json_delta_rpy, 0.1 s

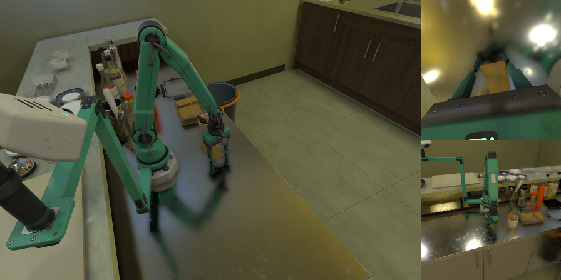R 272 21 844, 0 0 -100, -91 -42 0, 72. Camera 184 -698 1571, 6 74 -67, 98 -16 -8

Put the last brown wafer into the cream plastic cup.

{"arm": {"position": {"x": -3.1, "y": 0.4, "z": -3.0}, "rotation": {"roll": 0.0, "pitch": 0.0, "yaw": 0.5}}}
